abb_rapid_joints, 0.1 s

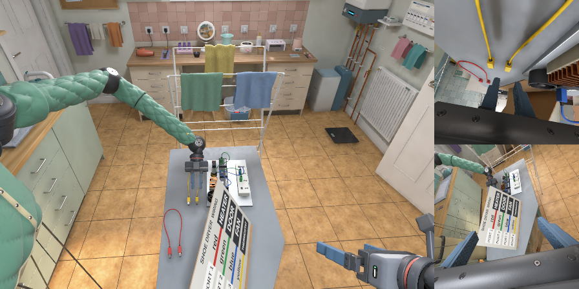R joints 65 37 -40 79 -71 98 -39, 888 -224 1359, -17 75 -64, 95 -5 -31, 110. L joints 62 66 -99 90 -41 55 72, 650 391 913, -13 -77 -63, 99 -16 0, 26. Torso joints 912. Base. Camera 582 -429 1837, 15 76 -63, 98 -19 1
T_ROB_R: MoveAbsJ [64.5,36.9,-40.1,78.5,-70.6,97.7,-38.6], vmax, fine, tool0;
T_ROB_R: g_MoveTo 110.0;
T_ROB_L: MoveAbsJ [62.0,65.8,-98.8,90.4,-40.8,54.5,71.6], vmax, fine, tool0;
T_ROB_L: g_MoveTo 25.8;
Set_torso [912.2];
Set_base [0.0,0.0,0.0];

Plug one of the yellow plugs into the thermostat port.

T_ROB_R: MoveAbsJ [64.6,36.9,-40.1,78.4,-70.6,97.7,-38.7], vmax, fine, tool0;
T_ROB_L: MoveAbsJ [60.6,64.9,-98.9,90.9,-40.7,51.6,72.2], vmax, fine, tool0;
